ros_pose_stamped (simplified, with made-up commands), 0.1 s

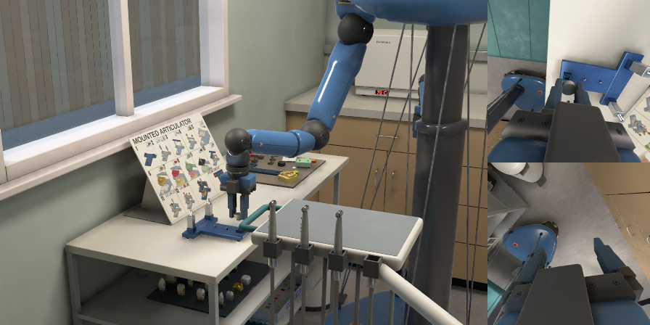R 319 -456 883, 0 0 -100, 0 -100 0, 94. L 30 713 874, 0 0 -100, 87 49 0, 27. Base. Camera -1419 1698 1563, 79 -55 -29, -57 -82 -1
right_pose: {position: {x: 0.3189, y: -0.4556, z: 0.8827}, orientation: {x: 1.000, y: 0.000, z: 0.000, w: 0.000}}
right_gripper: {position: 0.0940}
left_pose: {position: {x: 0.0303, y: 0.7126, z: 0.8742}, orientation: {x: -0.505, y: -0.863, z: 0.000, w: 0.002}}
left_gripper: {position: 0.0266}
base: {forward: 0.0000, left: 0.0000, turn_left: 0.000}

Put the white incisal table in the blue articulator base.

right_pose: {position: {x: 0.3190, y: -0.4556, z: 0.8828}, orientation: {x: 1.000, y: 0.000, z: 0.000, w: 0.000}}
left_pose: {position: {x: 0.0283, y: 0.7107, z: 0.8655}, orientation: {x: -0.501, y: -0.865, z: -0.010, w: -0.003}}
left_gripper: {position: 0.0207}
